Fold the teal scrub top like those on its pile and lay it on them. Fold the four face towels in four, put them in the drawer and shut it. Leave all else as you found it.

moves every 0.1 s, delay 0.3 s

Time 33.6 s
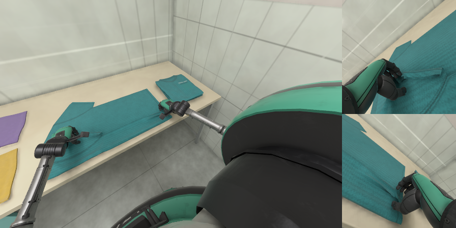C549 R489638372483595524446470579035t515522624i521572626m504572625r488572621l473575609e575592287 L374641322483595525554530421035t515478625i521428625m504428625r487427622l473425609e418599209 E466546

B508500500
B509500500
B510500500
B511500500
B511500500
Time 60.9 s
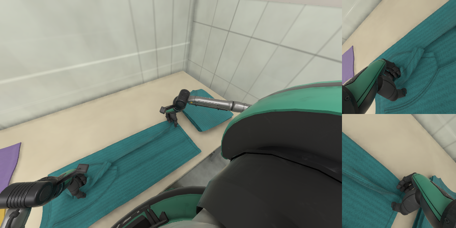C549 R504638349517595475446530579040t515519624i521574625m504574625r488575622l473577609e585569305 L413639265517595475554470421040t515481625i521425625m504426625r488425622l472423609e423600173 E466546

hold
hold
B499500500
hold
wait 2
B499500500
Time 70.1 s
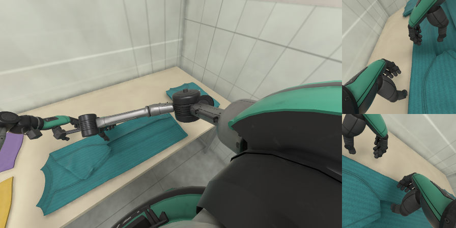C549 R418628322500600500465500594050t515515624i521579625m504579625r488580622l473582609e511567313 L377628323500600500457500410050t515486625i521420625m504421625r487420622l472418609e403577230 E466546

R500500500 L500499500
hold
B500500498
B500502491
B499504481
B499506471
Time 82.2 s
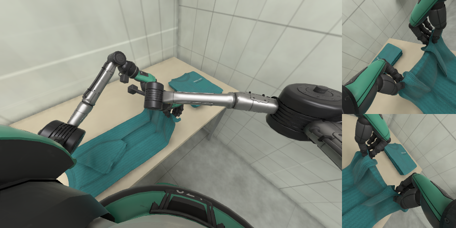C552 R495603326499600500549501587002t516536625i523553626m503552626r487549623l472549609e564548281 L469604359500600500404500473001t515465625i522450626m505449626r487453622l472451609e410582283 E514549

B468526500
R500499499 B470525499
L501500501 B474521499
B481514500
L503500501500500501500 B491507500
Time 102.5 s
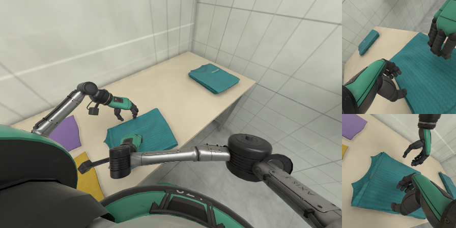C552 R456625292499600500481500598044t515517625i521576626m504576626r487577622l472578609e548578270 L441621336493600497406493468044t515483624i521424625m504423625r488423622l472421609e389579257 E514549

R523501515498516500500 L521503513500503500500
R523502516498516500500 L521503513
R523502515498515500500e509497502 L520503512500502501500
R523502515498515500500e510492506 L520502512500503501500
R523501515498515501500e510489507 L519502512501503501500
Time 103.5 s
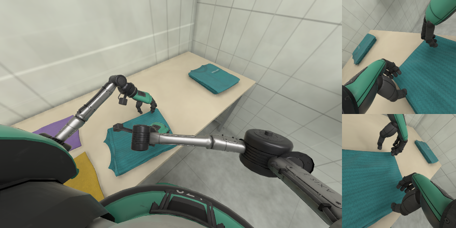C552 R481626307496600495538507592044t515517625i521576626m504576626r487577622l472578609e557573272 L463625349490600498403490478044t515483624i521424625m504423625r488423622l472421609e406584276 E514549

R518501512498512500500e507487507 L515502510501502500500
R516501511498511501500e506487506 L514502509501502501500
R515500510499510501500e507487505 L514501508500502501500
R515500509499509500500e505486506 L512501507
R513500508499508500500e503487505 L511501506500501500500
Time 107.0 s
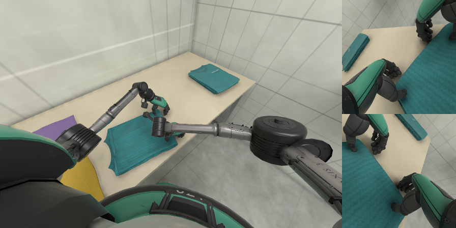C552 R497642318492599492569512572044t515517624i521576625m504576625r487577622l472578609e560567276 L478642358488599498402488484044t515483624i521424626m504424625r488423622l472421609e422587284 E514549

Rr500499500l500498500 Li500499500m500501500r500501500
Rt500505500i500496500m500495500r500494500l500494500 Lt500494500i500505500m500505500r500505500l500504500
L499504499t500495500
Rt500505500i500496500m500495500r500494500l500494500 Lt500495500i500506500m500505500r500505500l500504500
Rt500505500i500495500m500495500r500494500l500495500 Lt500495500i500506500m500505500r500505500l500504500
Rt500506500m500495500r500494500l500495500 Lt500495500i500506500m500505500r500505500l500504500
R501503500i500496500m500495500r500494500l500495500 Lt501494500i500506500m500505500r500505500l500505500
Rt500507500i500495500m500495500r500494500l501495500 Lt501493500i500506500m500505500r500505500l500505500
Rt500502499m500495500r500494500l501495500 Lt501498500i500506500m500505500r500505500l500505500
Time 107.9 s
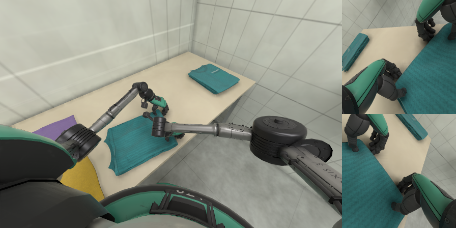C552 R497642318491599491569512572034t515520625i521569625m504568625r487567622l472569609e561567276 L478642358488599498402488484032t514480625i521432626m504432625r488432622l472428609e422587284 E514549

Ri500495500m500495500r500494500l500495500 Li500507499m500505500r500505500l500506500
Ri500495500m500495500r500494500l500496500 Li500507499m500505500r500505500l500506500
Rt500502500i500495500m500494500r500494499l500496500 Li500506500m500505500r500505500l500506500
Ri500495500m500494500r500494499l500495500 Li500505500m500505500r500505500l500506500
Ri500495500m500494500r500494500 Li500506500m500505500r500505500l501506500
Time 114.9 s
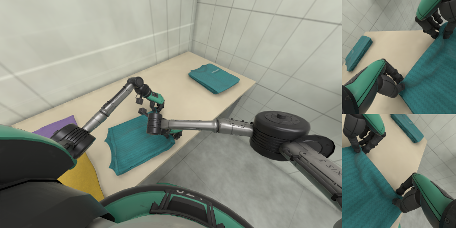C552 R495630316493599493571510570003t516529624i521547624m508547625r488547622l472549609e560563278 L474631357490600498402490485001t516468624i522452625m505451626r487452622l472451610e417585283 E514549

R497468498505500494500 L495467499501500493500
R496469498505500495500 L495468499500500493500
R497471498504499495500 L495471498500500493500
R497473498504499495500 L495473499501499494500m500512493
R497477499504500496500 L496476499501499495500
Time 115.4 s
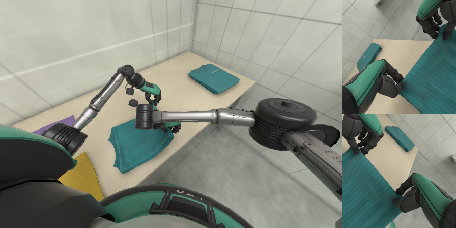C552 R493613315501600501571499570003t516529624i521547624m508547626r488547622l472549609e557555281 L472614356501600500401501485001t516468624i522452625m505451626r487452622l473451610e412583283 E514549

R498481499503500497500 L497480499500500495500
R499489499 L499488500
hold
L500500500
hold
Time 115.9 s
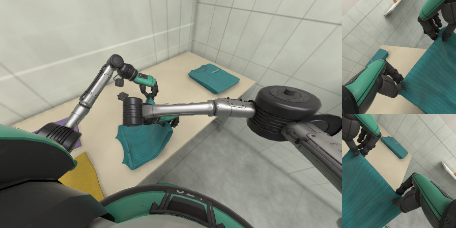C552 R492602315507600507570490570003t516529624i521547624m508547626r488547622l472549609e554549283 L471603356510600502402510484001t516468624i522451625m505451626r487452622l472451610e409582282 E514549

hold
L500499500
R500499499
hold
hold
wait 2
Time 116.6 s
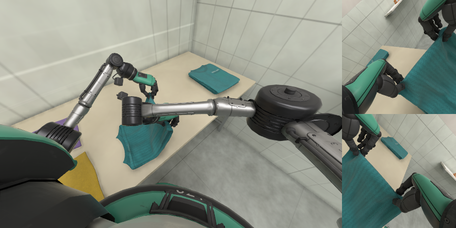C552 R492602315507600507570491570003t516529624i521547624m508547626r488547622l472549609e554549283 L471603356510600501402510484001t516468624i522451625m505451626r487452622l472451610e409581282 E514549

R500491500502500498500e497485503 L500491500501500498500
R500483501504500497500e495473505 L499483501501500496500
R501479501504500496500e495470504 L499478502501500495500
R502478502503499496500e495472503 L500478502501499495500
R502476503504499496500e496472501 L501477502501499494500
R504476503504499496500e497473500 L501477502501499494500
R505475503504499496500e498472499 L502474503501499494500
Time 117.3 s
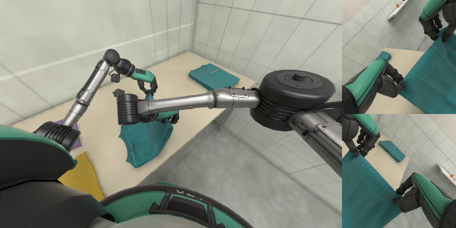C552 R492595315511599512570484570003t516529624i521547625m508547626r488547622l472549609e552537285 L471596356516599503403516484001t516468624i522451625m505451626r487452622l472451610e409581283 E514549

R505476503504498496500e500474498 L503476503500499495500
R506474504504498496500e501475497 L503474504501498494500e504497506
R507474505504498496500e503476497 L504474504501498494500
R508475505504498496500e504479496 L504476503501498495500
R509473507504498496500 L504473505501497495500
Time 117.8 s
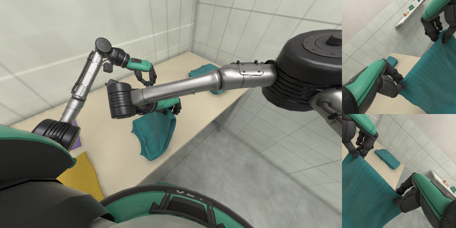C552 R495581318519596520566473570003t516530624i521547625m508547626r488547622l472549609e551523284 L473581358527596506406528482001t516468624i522451625m505451626r487452622l472451610e410579285 E514549

R510474507504497496500 L506475505501497494500
R512472508505497496500 L507472505502497494500
R515472509505497496500 L508472505502496495500
R518471510504496497500e517479491 L510471505501496495500
R521470512504496497500e522478489 L512471506501496494500
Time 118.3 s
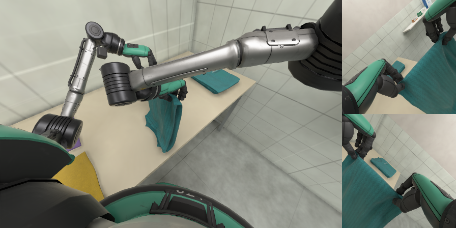C552 R499567321524593528560464571003t516530624i521547625m508547626r488547622l472549609e555512281 L475568360536593508409537478001t516468624i522451625m505451626r487452622l472451610e412576289 E514549

R524471513504496497500e523478487 L514471506502496494500
R526472515504495497500e526483487 L515472506502495495500
R528474516504495497500 L516473507502495495500
R529477516504495497500 L518477507502495496500
R529481516504495498500 L519481507501494497500
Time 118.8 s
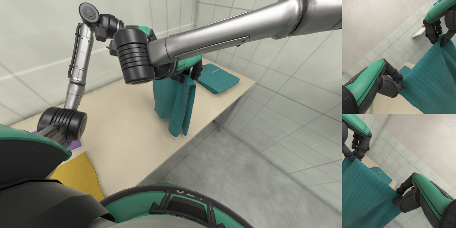C552 R511552328527589537553454572003t516530624i521548625m508547626r488547622l472549609e567501275 L482553364544589514415546473001t515467624i522451625m505451626r487452622l472451610e417573294 E514549

R529485517503494499500 L519485506501494497500
R530490517502494499500 L519490506501494497500
R530493516501494499500 L520493506501494498500
R530495516501495499500 L522495505501494499500
R530495516501494500500 L522495505501494499500
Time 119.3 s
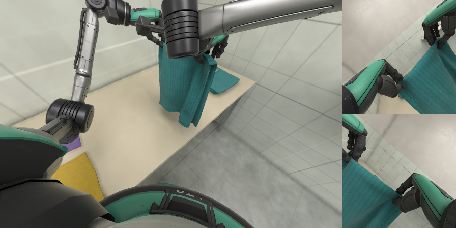C552 R526541338526585545543448574003t517530624i521548625m508548626r488547622l472549609e583499267 L492542368547586520422552466001t515467624i522451625m505451626r487452622l473451610e422570298 E514549

R531496516501494500500 L523496505501494499500
R532496515501494500500 L524496505501494498500
R532496515501494500500 L525496504501494498500
R532497515501494500500 L525496504501494499500
R532497515501494500500 L526496503501494499500
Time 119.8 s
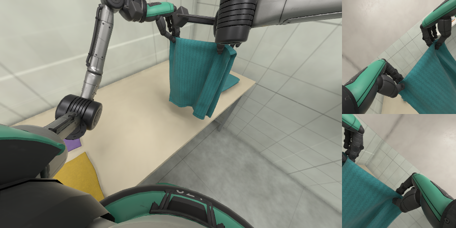C552 R543539347522585549534447577003t517530624i521548625m508547626r488547622l472549609e597502258 L504540372546585526427553458001t515467624i522451625m505451627r487452622l473451610e429569301 E514549

R532497514502495500500 L526497503501494499500
R532497514501495500500 L526497503501494499500
R532497514501494500500 L527497503501494499500
R532498514501494500500 L527497503501494500500
R532499513501495500500 L527498502501495500500
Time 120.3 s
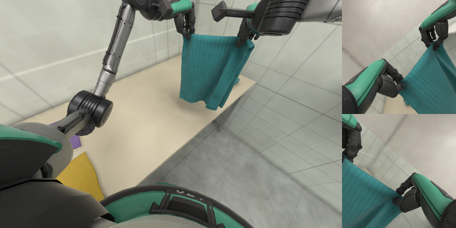C552 R562537356517584552525445580003t517530624i521548625m508547626r488547622l472549609e607507250 L520538374544583533433555450001t515467624i522451625m505451627r487452622l473451610e438568303 E514549

R531498513501495500500 L527498502500495499500
R530498513501494500500 L527498502500494499500e516493504
R530498512500494500500 L526498502501494499500e511489505
R529499511500495500500 L526499502501495500500e508486505
R528497511501496500500 L525498501501495500500e509484505
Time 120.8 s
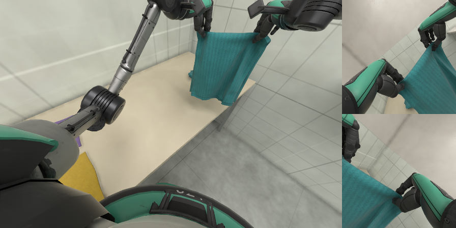C552 R578536364511583555516444581003t518530624i521548625m508547626r488547622l472549609e613511244 L535537376541583538439556444001t515467624i522451625m505451627r487452622l473451610e448564305 E514549

R527499510500495500500 L524499501500495500500e510484505
R526499510500495500500 L524499501500495499500e511485504
R526499510500496501500 L523499502500496499500e515488502
R524499509500496501500 L522499502501496500500e519492499
R523499509501496500500 L522499501501496500500e520492498
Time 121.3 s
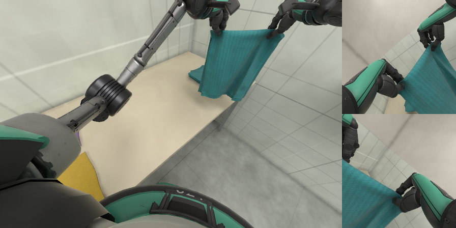C552 R594536370506583556508444582003t518530624i521548625m508547626r488547622l472549609e614513242 L548537377537583542445556438001t514467624i522451625m505451627r487452622l473451610e454556308 E514549

R520499508501496500500 L520499500500496500500
R512499504 L511499500
R504499501 L503499499
hold
hold
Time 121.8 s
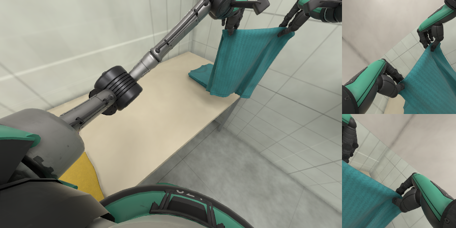C552 R604536374502583556503444583003t518530624i521548625m508547626r488547622l472549609e613513243 L559537378535583544448556435001t514467624i522451625m505451627r487452622l473451610e463552307 E514549

hold
hold
hold
hold
hold
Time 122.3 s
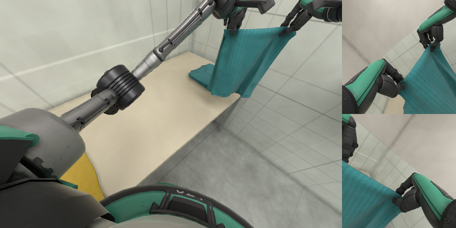C552 R604536374502583556503444582003t518530624i521548625m508547626r488547622l472549609e614513243 L559537378535583544449556435001t514467624i522451625m505451627r487452622l473451610e463552307 E514549

hold
hold
hold
hold
hold
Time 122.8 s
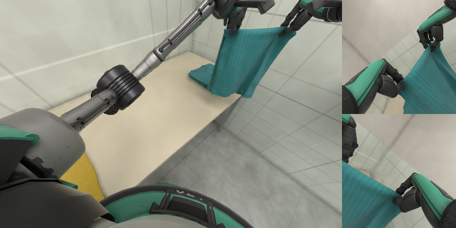C552 R604536374502583556503444582003t518530624i521548625m508547626r488547622l472549609e613513243 L559537378535583544449556435001t514467624i522451625m505451627r487452622l473451610e463552307 E514549

hold
hold
hold
hold
hold
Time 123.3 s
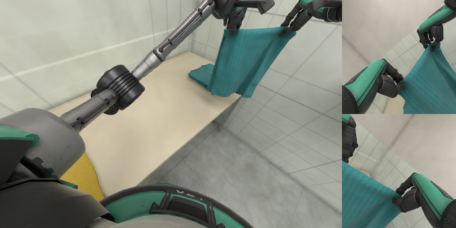C552 R604536374502583556503444582003t518530624i521548625m508547626r488547622l472549609e613513243 L559537378535583544449556435001t514467624i522451625m505451627r487452622l473451610e463552307 E514549

hold
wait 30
B501499501
B504495504
B507490509
B511485514
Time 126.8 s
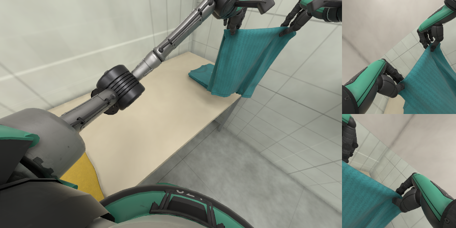C552 R604536374502583556503444582003t518530624i521548625m508547626r488547622l472549609e614513244 L559537378535583544449556435001t514467624i522451625m505451627r487452622l473451610e463552307 E514549

L503501501500500500500 B515479518
B520474523
B523470527
B526466531
B529462535
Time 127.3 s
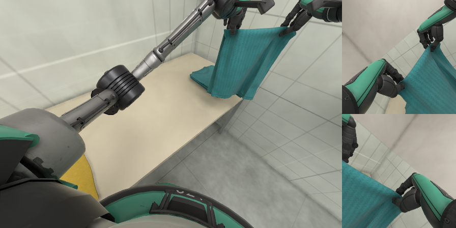C552 R604536374502582557503443582003t518530624i521548625m508547626r488547622l472549609e614513244 L559537378535583544449556435001t514467624i522451625m505451627r487452622l473451610e463552308 E514549

B533459538
B535456540
L501501502 B537453542
B539450545
B540449546
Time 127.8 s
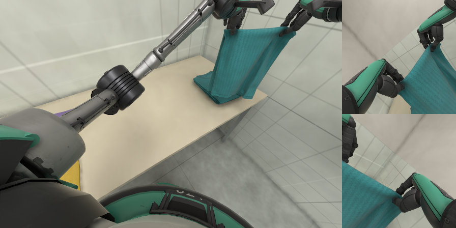C552 R604536374502583556503443582002t518530624i521548625m508547626r488547622l472549609e611513241 L559537378535583544449556435001t514467624i522451625m505450627r487452622l473451610e461552307 E514549

B541448547
B542448548
B542448548
B541449547
B540450546
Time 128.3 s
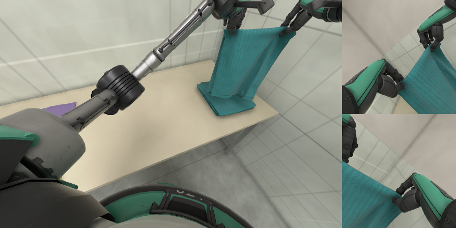C552 R604536374502582557503443582002t518530624i521548625m508547626r488547622l472549609e613513244 L559537378535583544449556435001t514467624i522451625m505450627r487452622l473451610e463552308 E514549

B538451544
B536453542
B535456540
B532459538
B529463534
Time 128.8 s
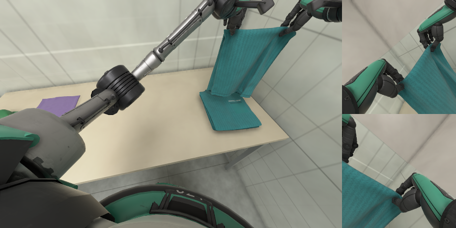C552 R604536374502583556504444582002t519530624i521548625m508547626r488547622l472549609e610513241 L559537378535583544449556435001t513467624i522451625m505450627r487452622l473451610e461552307 E514549

B526467530
B523470526
B519475523
R499498498 B515480518
B511485513
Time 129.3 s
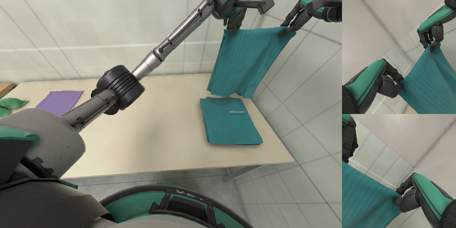C552 R604536374502583556503444583002t519531624i521548625m508547626r488547622l472549609e613513243 L559537378535583544449556435001t513467624i522451625m505450627r487452622l473451610e462552307 E514549

B507491508
B503496504
hold
hold
hold
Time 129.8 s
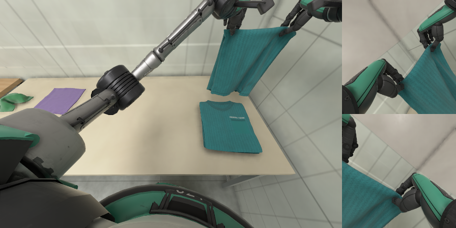C552 R604536374502583556504444583002t519531624i521548625m508547626r488547622l472549609e613513243 L559537378535583544449556435001t513467624i522451625m505450627r487452622l473451610e462552307 E514549

hold
hold
hold
hold
hold
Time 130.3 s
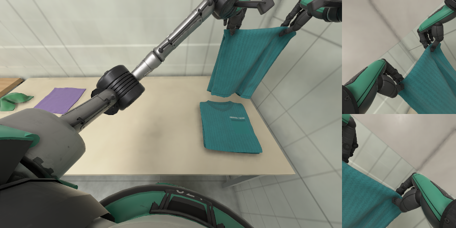C552 R604536374502583556503444582002t519531624i521548625m508547626r488547622l472549609e613513243 L559537378535583544449556435001t513467624i522451625m505450627r487452622l473451610e463552307 E514549

hold
hold
hold
hold
hold
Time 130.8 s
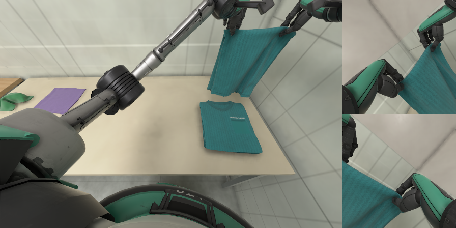C552 R605536374502583556503444582002t519531624i521548625m508547626r488547622l472549609e613513243 L559537378535583544449556435001t513467624i522451625m505450627r487452622l473451610e463552307 E514549

hold
hold
hold
hold
hold
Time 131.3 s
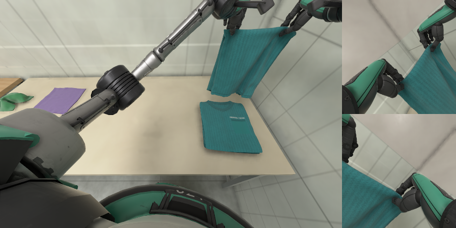C552 R605536374502583556503444582002t519531624i521548625m508547626r488547622l472549609e613513243 L559537378535583544449556435001t513467624i522451625m505450627r487452622l473451610e463552307 E514549

hold
hold
hold
hold
hold
hold
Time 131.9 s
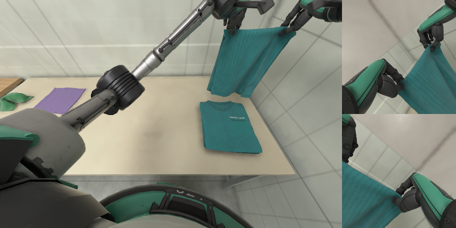C552 R604536374502583556503444582002t519531624i521548625m508547626r488547622l472549609e613513243 L559537378535583544449556435001t513467624i522451625m505450627r487452622l473451610e463552307 E514549

R495504500500499500500 L495504499500499500500
R490510500 L490510498500498500500
R488513501500498499500 L487513498
R489513501 L488513498500499499500
R492514499500499500500 L492513498
R495514497 L496514497
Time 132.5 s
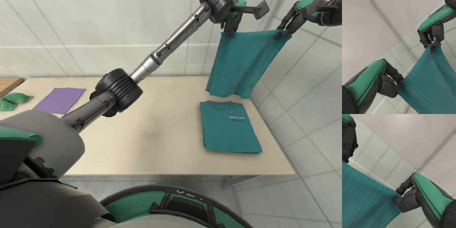C552 R601540374501583556502444582002t519531624i521548625m508547626r488547622l472549609e613514244 L555541378534583545450556434001t513467624i522451625m505450627r487452622l473451610e460555307 E514549

R498514494 L498514494499500501500
R499515490498500500500 L498515490498499502500
R499515486497500500500 L498515486498500502500
R499516483497500500500 L498516483498500502500
R498517481497499500500 L498517481497500502500
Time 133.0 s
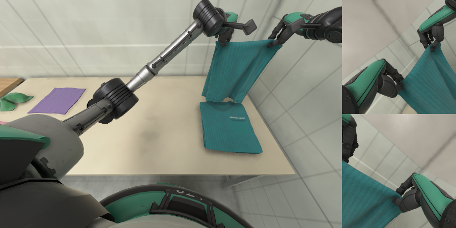C552 R599548372501583556501444583002t519530624i521548625m508547626r488547622l472549609e615517243 L553549375533583544450555433001t513467624i522451625m505450627r487452622l473451610e456561305 E514549

R499517480496500500500 L499517480497500502500
R499518481496500500500 L499518481497500502500
R499518482497500500500 L499518482497500502500
R499519483497500500500 L499519482497500502500
R499519483496499500500 L499519482497500502500
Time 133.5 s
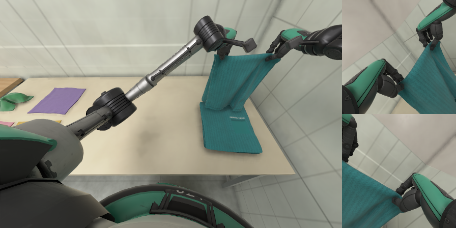C552 R598557362501586550501450586002t519530624i521548625m508547626r488547622l472549609e619521236 L552558365530586541448550431001t513467624i522451625m505450627r487452622l473451610e453568303 E514549

R499520482496499501500 L499519482497500502500
R499520481497499501500 L498520482498499502500e494509495
R498520481497499500500 L498520482498499502500
R498521481497499500500 L499520481497499502500
R499521482497499500500 L499521481497499502500
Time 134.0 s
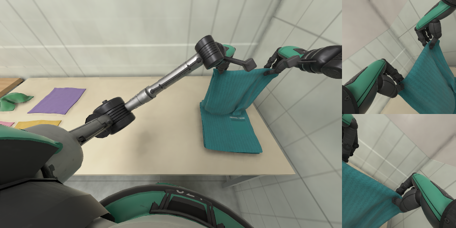C552 R597568352500589545500455589002t519530624i521548625m508547625r488547622l472549609e621525229 L551569355527589537447545428001t513467624i522451625m505450627r487452622l473451610e451574299 E514549

R500521482496499500500 L500521481497499502500
R499522481496499500500 L499521481497499502500
R499521480497499500500 L499521481497499502500
R499521480497498500500 L499521481497499502500
R499521481496498500500 L499521481497499502500
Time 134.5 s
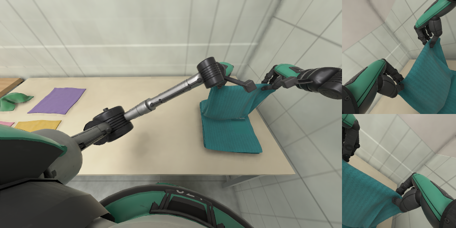C552 R597581341499592540499460592002t519530624i521548625m507547625r488547622l472549609e623529222 L551582344522592532447539425001t513467624i522451625m505450627r487452622l473451610e450580295 E514549

R499521481496498500500 L499521480497499502500
R499522481497498500500 L498521481498498502500
R499521481497499500500 L499521481498498502500
R499521482497499500500 L499521481497498502500
R498521482497498500500 L499521482497498502500e498507492
